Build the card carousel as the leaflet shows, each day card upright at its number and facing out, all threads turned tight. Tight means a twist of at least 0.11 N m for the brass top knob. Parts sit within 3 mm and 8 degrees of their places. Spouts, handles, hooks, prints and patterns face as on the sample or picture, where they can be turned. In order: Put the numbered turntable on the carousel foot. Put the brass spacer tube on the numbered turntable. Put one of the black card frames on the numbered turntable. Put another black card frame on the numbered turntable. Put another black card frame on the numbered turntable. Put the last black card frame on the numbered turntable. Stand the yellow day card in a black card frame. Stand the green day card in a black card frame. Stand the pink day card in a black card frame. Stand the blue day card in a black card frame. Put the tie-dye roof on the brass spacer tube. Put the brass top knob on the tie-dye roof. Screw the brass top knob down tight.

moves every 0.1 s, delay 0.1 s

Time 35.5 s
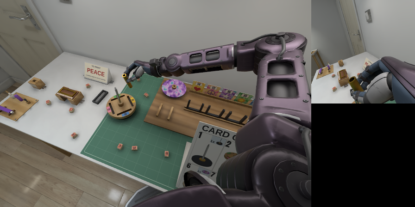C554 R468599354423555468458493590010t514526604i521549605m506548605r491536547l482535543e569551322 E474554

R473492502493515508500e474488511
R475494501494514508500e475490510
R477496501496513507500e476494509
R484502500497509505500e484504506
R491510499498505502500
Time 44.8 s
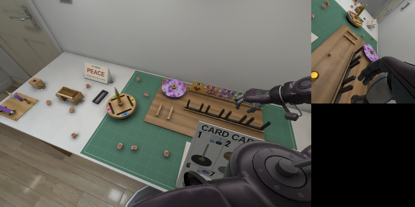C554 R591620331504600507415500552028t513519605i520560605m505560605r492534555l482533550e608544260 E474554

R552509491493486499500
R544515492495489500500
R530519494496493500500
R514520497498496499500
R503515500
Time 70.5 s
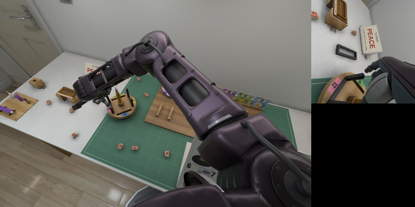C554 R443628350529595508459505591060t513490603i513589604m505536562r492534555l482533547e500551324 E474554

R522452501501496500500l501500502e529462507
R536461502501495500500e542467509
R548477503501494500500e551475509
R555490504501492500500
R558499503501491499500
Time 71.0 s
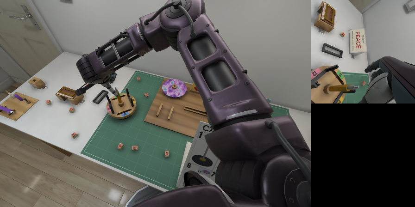C554 R455608351528595512453503588060t513490603i513589604m505536562r492534555l482533549e516535328 E474554

R558503502501491499500
R559505500501491499500
R558505498501491500500e570514493
R558506497500491500500e574524487
R559507497500490499500e578530478
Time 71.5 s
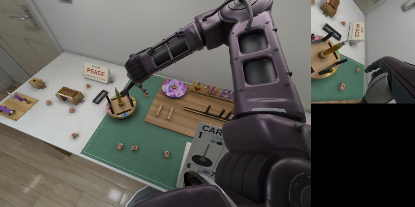C554 R487610353525595518438501579060t513490603i513589604m505536562r492534555l483533549e555538327 E474554

R558508497500490499500e573528470
R558508495500490499500e569525462
R558508495500490499500e562520456
R558510493500489499500e558519450
R558510493500489500500e552518445
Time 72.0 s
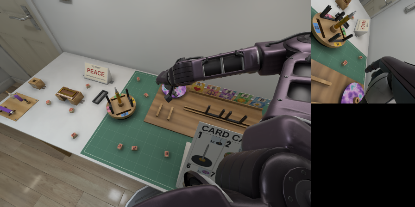C554 R512613351523595522427502568060t513490603i513589604m505536562r492534555l483533549e582548313 E474554

R558511491500489500500
R557512491499489499500
R557512490499489499500
R556512491499489499500
R556513490499488499500
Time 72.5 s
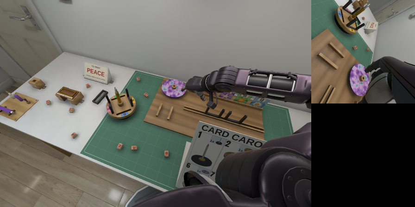C554 R541619348519595525415503553060t513490603i513589604m505536562r492534555l483533549e602556286 E474554

R553513490499488499500
R547512490499489499500
R538511492499491499500e504504481
R524511494500494499500
R511514497500497499500
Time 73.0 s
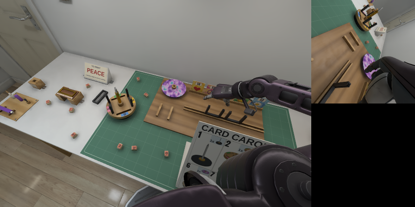C554 R566625343515595527407504537060t513490603i513589604m505536562r492534555l483533549e607557270 E474554

R503513499
R499508500
hold
hold
hold
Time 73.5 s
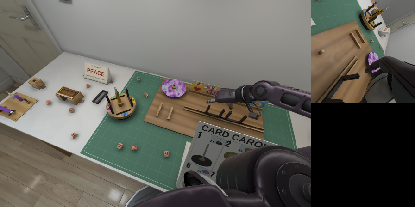C554 R569630342515595527406505535060t513490603i513589604m505536562r492534555l483533549e607558269 E474554

hold
hold
R498500500
R497500501
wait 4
R499506500
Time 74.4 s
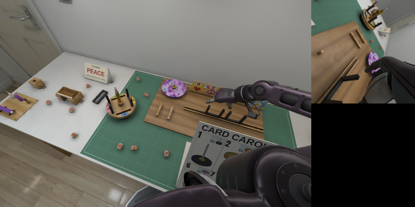C554 R569630343515595527406505535060t513490603i513589604m505536562r492534555l483533549e607558270 E474554

R499513500
R499517501500500499500
R499517501
R499511500
R498504499
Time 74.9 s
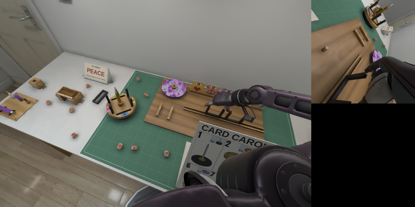C554 R569636343515595527406506534060t513490603i513589604m505536562r492534555l483533549e606558273 E474554

hold
hold
hold
Rt500504501i500493502
Ri500489502
Rt500504501
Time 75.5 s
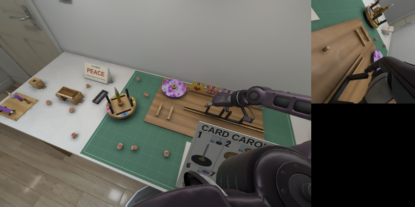C554 R569637343515595527406505535057t513492604i513585605m505536562r492534555l483533549e606558274 E474554

Rt500507500i500494500
Rt500504501i500499500
Rt500508502i500494501m500500499r500500499
Rt500511502i500488501m500500497r500500497l500500498
Rt500513502i500486501
Ri500486501m500500497
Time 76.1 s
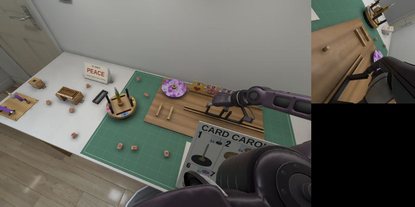C554 R569637343515595527406505535050t513495605i513580605m505536561r492534554l482533549e606558274 E474554

Rm500500497r500500498l500500498
Ri501486501r500500498
Rm500500497r500500498l500500498
Rr499500498l500501498
hold
R499495500m500500498r500500498l500501498
R499487500
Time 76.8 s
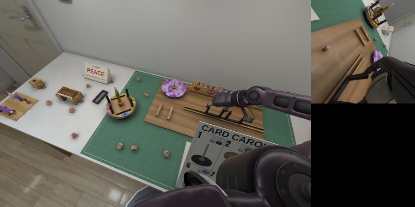C554 R569637343515595527406505535050t513496605i513579605m505536555r491534550l482534545e606558274 E474554

R493479500501499500500
R482475500502497501500m500501499r500501499l500501499
R467478500504495502500
R452487500505493502500
R442496501505491502500
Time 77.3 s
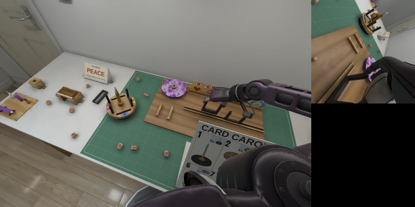C554 R560627343513594531405503530050t513496605i513579605m505537553r492535548l482535543e607556272 E474554

R437500501505490502500r500501499
R436499501504489502500
R437499499503489501500
R437498499502488501500
R436498499502488501500
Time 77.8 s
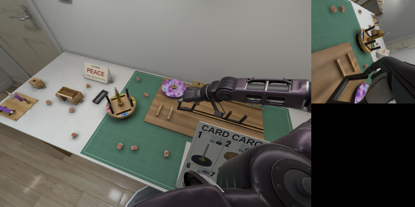C554 R530626344504592539401499513050t513496605i513579605m505537553r492536547l482535543e601555289 E474554

R437497500501488500500
R436497500501487499500
R437496500500486499500
R437496500499486499500
R437494500498486498500e447490539
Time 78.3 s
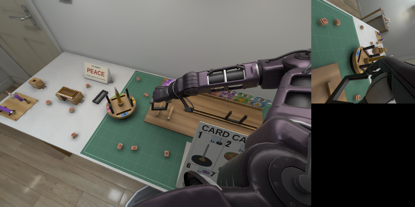C554 R499625344496592540400500491050t513496605i513579605m505537553r492536547l482535543e583555312 E474554

R438494500498486497500e442486536
R438494500498486497500
R439494500497485496500
R444494499496486496500
R454495499497489497500
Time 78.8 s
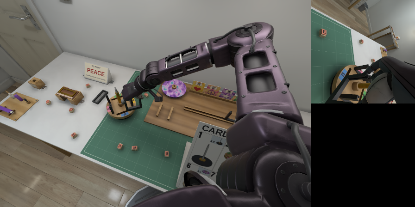C554 R469623344493594534406505467050t513496605i513579605m505537553r492536547l482535543e554549328 E474554

R468501498498492498500
R484509499
R495513499
hold
hold
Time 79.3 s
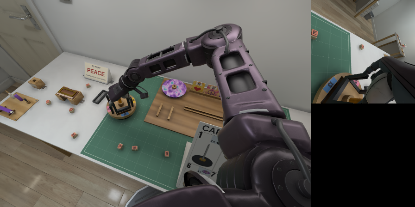C554 R458626344492595531409506458050t513496605i513579605m505537553r492536547l482535543e540551331 E474554

hold
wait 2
R501500498
hold
R501499498
hold
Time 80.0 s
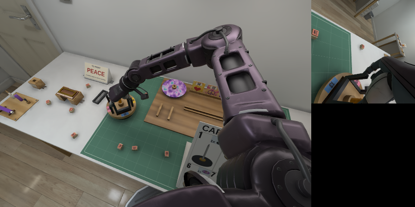C554 R459626344492595531409506458050t513496605i513579605m505537553r492536547l482535543e540552331 E474554

hold
hold
R499502498
R499504498
R499505498
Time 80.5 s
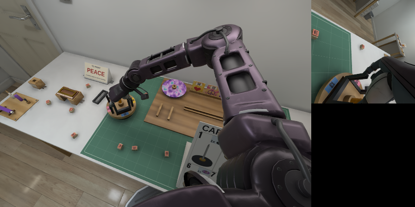C554 R459626344492595531409506458050t513496605i513579605m505537553r492536547l482535543e540552331 E474554

R499504498499500501500
R500503498
R500502498500500500500
R500502499
R499502499
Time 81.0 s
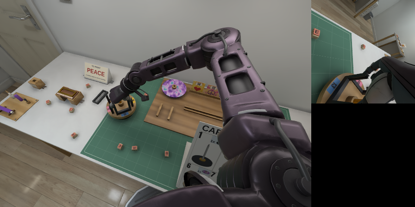C554 R459628343492595530409505458050t513496605i513579605m505537553r492536547l482535543e540553331 E474554

hold
hold
hold
R499504498
R499508498
R498508498499503499500
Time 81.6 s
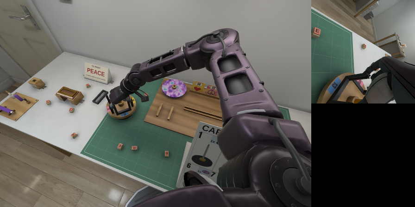C554 R459630343492595530409505458050t513496605i513579605m505537553r492536547l482535543e539554331 E474554

R497505498499507499500
R494502497500513499500e491497501
R492500496500517500500e493501500
R490499496500520500500
R489499498500521500500
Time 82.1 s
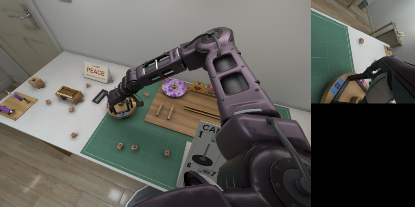C554 R457632343498595530403506475050t512496605i513579605m505537553r492536547l482535543e536555331 E474554

R489501499501521500500
R490499500501521500500
R490499500501521500500
R490499500500521500500
R490500500500521500500
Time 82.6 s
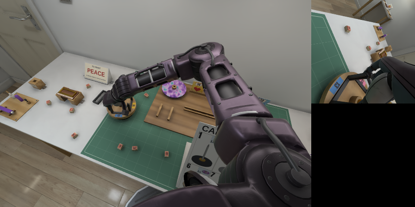C554 R452633343509595530401506511050t512496605i513579605m505537553r492536547l482535543e533563330 E474554

R490500501500521500500
R490500502501521500500
R490499503501520500500e481505498
R491499503501520500500t501511501i500485501e480503498
R491499504500521500500e478499498
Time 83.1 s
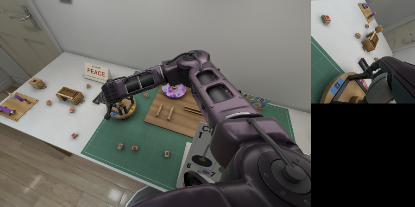C554 R448632344519595525411506544050t512496605i513579605m505537553r492536547l482535543e525567329 E474554

R492499505500521500500e478500497
R492499505500521500500e479500496
R493500505500520500500
R493500505500520500500e477498495
R494500506500520499500e477493495
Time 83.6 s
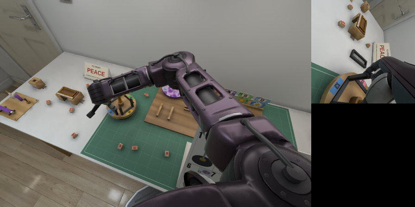C554 R444632347525595516432506573050t512495604i513579606m505537553r492536547l482535543e515567328 E474554

R495499506501519499500e475492494
R496499504501516499500e481494494
R497499503500511500500e486495496
R499499501500506500500
hold
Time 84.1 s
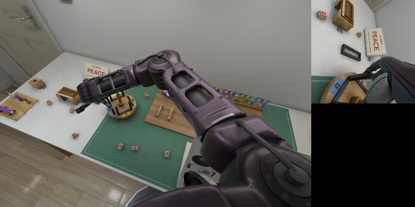C554 R442632349529595509453506588050t512496604i513579606m505537553r492536547l482535543e505565325 E474554

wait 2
Rt501506501i500493501
Rt499500500i500500501
Rt500498500i500502500
Rt500497500i500503500
Rt500495499i500507499m500500502r500500501l500500501
Rt500496499i500507498m500500505r500497503l500498504
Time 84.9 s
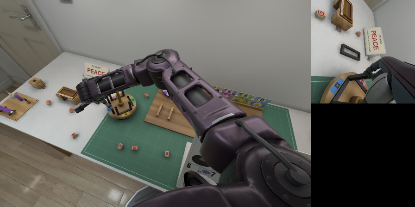C554 R443632349529595509454506588054t512493604i513582606m505537553r492536547l482535543e505564325 E474554

Rr500498505l500499503
Rm500500505r500499503l501498504
Rm500500504r500500502l500500502
R499495499m500499504r500500502e500494501
R499486499l500500501e499483502
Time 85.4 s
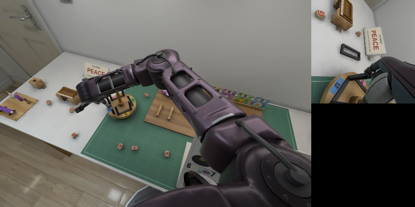C554 R442632350530595509454506588060t512489603i513586605m505537560r492534551l482533547e505564325 E474554

R501472499m500500501r500500502l500500501e501469504
R505457499500499500500r500500503l501499502e504452504
R517452500500497501500e516445506
R532455502499495502500e534444507
R548469502499493502500e552459508
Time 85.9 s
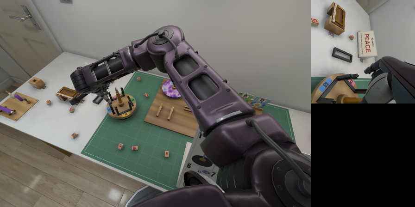C554 R445618350529595510452505588060t512489603i513587605m505537562r492533555l482533549e507548327 E474554

R557481504499492503500
R561492503498491503500
R563496502498490503500
R562498500498490502500
R562499499499491502500
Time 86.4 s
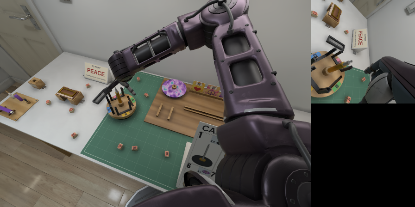C554 R471609352522597512440504580060t512489603i513587605m505537562r492533556l482533550e538536329 E474554

R561501497498491502500e578514478
R562501497498491503500e576518470
R562503496497491503500e574522462
R562503495498492502500e566521456
R562505493497492502500e559523451
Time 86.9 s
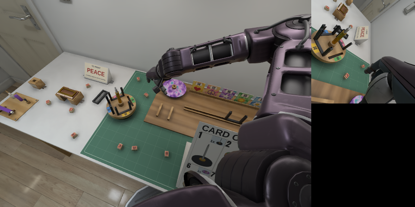C554 R504609351515598511427503568060t512489603i513587605m505537562r492533556l482533550e581545313 E474554

R561506493497492502500e552523447
R561507493497491502500e544522445
R561508492497491501500e536520446
R560508491497492501500e528516450
R560510490497492501500e521513454
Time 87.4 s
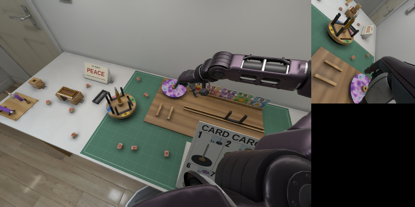C554 R532612348510599509419503558060t512489603i513587605m505537562r492533556l482533550e599553293 E474554

R559512489497492501500e516512458
R559512488497492501500e511512464
R558512487496492501500e507512471
R558513486496492501500
R556514486496492500500
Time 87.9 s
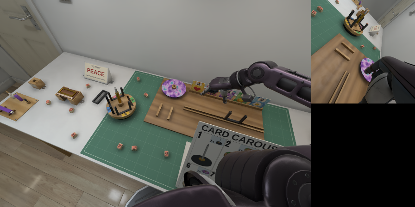C554 R561618343506600504412503547060t512489603i513587605m505537562r492533556l482533550e606560273 E474554

R554515486497493500500
R550514487497493500500
R542513488497494500500
R529513491
R514515496499498499500
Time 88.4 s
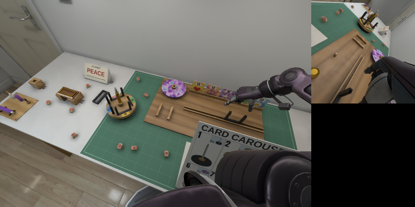C554 R587625336504600499407504536060t512489603i513587605m505537562r492533556l482533550e607563267 E474554

R504514499
hold
hold
hold
hold
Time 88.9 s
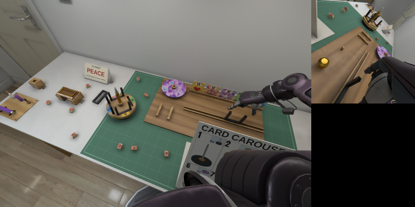C554 R591630335505600499406505534060t512489603i513587605m505537562r492533556l482533550e607564268 E474554

hold
R498500500
R498500501
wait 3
R498506500e499505502
R498513499
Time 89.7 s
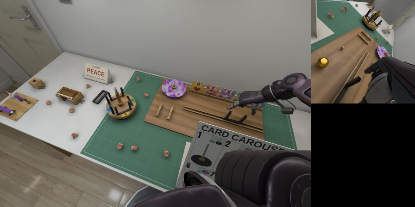C554 R591630335505600499406505534060t512489603i513587605m505537562r492533556l482533550e607564268 E474554

R498518500
R498517500
R499511500
hold
R499500499
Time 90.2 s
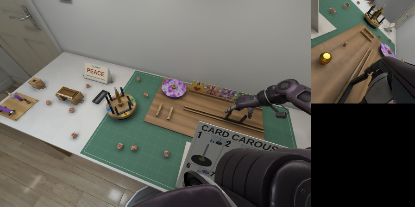C554 R591637335505600499406505534060t512489603i513587605m505537562r492533556l482533550e606565270 E474554

hold
hold
Rt500505502i500495501
hold
Ri500496500
Rt500504501i500501500
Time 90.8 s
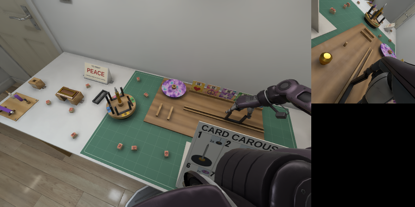C554 R591637335505600499406505534056t512491604i513582606m505537562r492533556l482533550e606565270 E474554

Rt500509503i500496501m500500499r500501498l500500499
Rt500514503i500491502m500500497r500500497l500500498
Ri500490502
Rm500500497r500500498l501500498
Rt501507502i500497501m500500497r500500498l501500498
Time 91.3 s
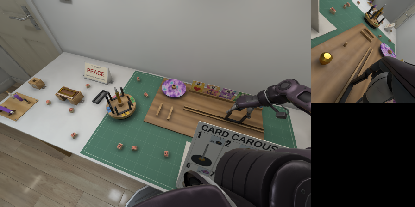C554 R591637335505600499406505534053t512493604i512580606m505537560r492534553l482533548e606565270 E474554

Rr500500498
Rm500500498
R499498500
R499491500
R496483501499501500500t499507502r499501499l500501499
R487478506500503500500
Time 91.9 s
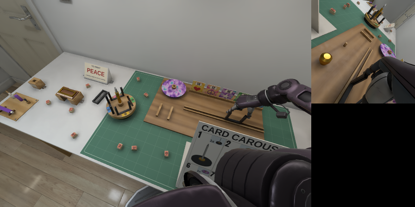C554 R591636335505600499406505534053t513493604i512581606m505537556r492533551l483533546e606565269 E474554

R475479511500505499500
R461484518501507499500
R451489523501509500500
R446492524501510500500
R444493523501510500500
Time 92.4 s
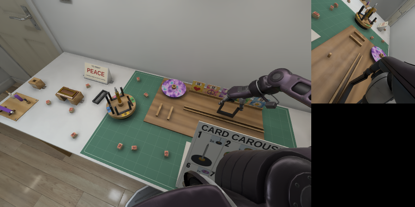C554 R577627341505600499410505543053t512493604i512581606m505537556r491534550l482534545e606561273 E474554

R443493521501510500500
R441493520501511500500
R441494519501511500500t501509502i501493501r500501499
R441495517501510500500
R441495516501510500500
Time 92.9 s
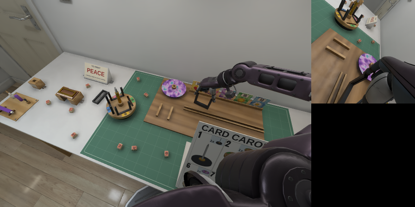C554 R550624352506600499419506558053t512493604i513581606m505537556r491534550l482534545e601555289 E474554

R440495514501510500500t500512503i499495501m500501498r500501499l500501499
R439496513500511501500t500514503i499494501
R439497511500511501500
R439497509500510501500i500491501m500500499r500501498l500500499
R440497507500510501500
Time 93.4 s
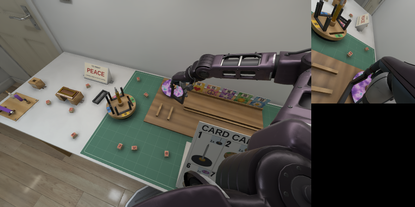C554 R521623359506600498430505571053t512494605i512581606m505538554r492536549l482535544e586551309 E474554

R439498506500510501500
R439498505500509500500
R438498503500509500500
R440499501500509501500
R441500500500508501500
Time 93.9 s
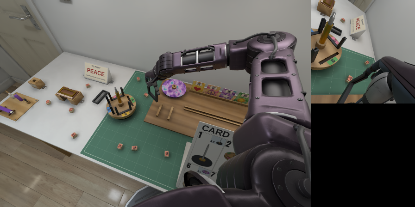C554 R491622362505600497441506581052t512495605i512580606m505538554r492536547l482535543e563552325 E474554

R444500499500507501500e448505513
R453500498499506501500e453504509
R463502497500505501500e463503505
R480508498500503501500
R492512498
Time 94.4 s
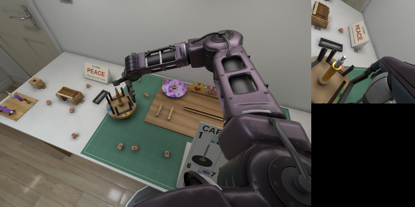C554 R466623362503600495451506587052t512495605i512580606m505538554r492536547l482535543e539555331 E474554

R500510499
hold
hold
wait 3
R501499498
hold
